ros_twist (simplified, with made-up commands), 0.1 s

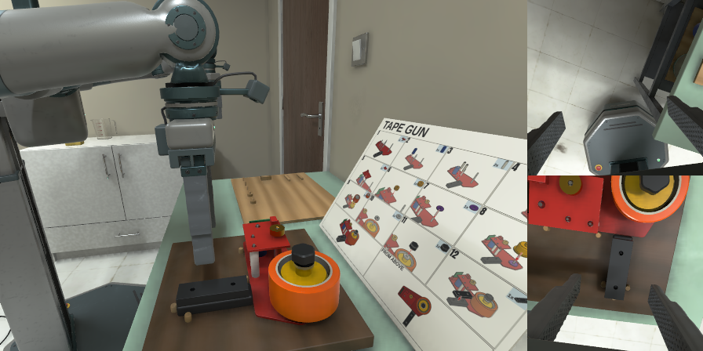R 194 -769 139, 0 0 -100, -47 -88 0, 85. L 589 -12 240, 0 0 -100, 0 -100 0, 128. Base. Camera 57 -1098 334, 57 77 -30, 80 -60 -3

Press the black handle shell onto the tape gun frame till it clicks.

right_twist: {linear: {x: -0.015, y: 0.098, z: 0.189}, angular: {x: 0.00, y: 0.00, z: 0.00}}
right_gripper: {position: 0.100}
left_twist: {linear: {x: 0.000, y: 0.000, z: 0.000}, angular: {x: 0.00, y: 0.00, z: 0.00}}
left_gripper: {position: 0.128}
cmd_vel: {linear: {x: 0.000, y: 0.000}, angular: {z: 0.00}}
